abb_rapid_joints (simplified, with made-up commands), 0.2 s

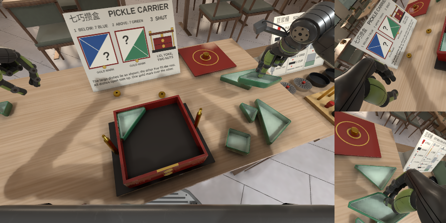R joints 78 61 -66 101 61 -89 56, 521 -347 132, -13 4 -99, 92 -37 -14, 0, tips 15 39 124, 24 53 126, 5 53 125, -10 43 56, -22 42 51. L joints 107 94 -81 121 99 -76 7, 370 369 220, -1 -1 -100, -93 37 0, 18, tips 15 -30 124, 24 -63 125, 7 -64 125, -10 -40 66, -22 -40 59. Torso joints 361. Base. Head 0 55. Camera 93 0 499, 57 0 -82, 0 -100 0
T_ROB_R: MoveAbsJ [77.6,61.2,-65.8,100.6,61.2,-88.9,56.5], v10, fine, tool0;
T_ROB_R: g_MoveTo 0.0;
T_ROB_R: Set_thumb [15.1,39.0,124.4];
T_ROB_R: Set_index [23.9,52.6,125.8];
T_ROB_R: Set_middle [5.5,53.3,125.2];
T_ROB_R: Set_ring [-10.2,43.4,55.6];
T_ROB_R: Set_little [-22.1,42.1,51.3];
T_ROB_L: MoveAbsJ [106.6,94.5,-81.0,121.2,98.7,-75.7,7.1], v10, fine, tool0;
T_ROB_L: g_MoveTo 18.0;
T_ROB_L: Set_thumb [14.7,-30.4,124.2];
T_ROB_L: Set_index [23.7,-63.0,125.2];
T_ROB_L: Set_middle [6.6,-63.8,125.3];
T_ROB_L: Set_ring [-9.8,-40.5,66.0];
T_ROB_L: Set_little [-21.6,-39.6,59.2];
Set_torso [360.8];
Set_base [0.0,0.0,0.0];
Set_head [0.0,55.0];

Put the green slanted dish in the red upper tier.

T_ROB_R: MoveAbsJ [78.4,62.2,-65.9,103.3,67.1,-84.9,45.0], v150, fine, tool0;
T_ROB_R: g_MoveTo 0.5;
T_ROB_R: Set_thumb [17.3,54.2,118.3];
T_ROB_R: Set_index [21.8,44.2,122.5];
T_ROB_R: Set_middle [5.2,47.5,122.0];
T_ROB_R: Set_ring [-10.3,43.7,55.3];
T_ROB_R: Set_little [-21.5,41.6,51.6];
T_ROB_L: g_MoveTo 18.2;
T_ROB_L: Set_thumb [14.7,-29.7,124.6];
T_ROB_L: Set_middle [6.6,-63.9,125.3];
T_ROB_L: Set_ring [-9.8,-40.4,65.4];
T_ROB_L: Set_little [-21.3,-39.5,58.6];
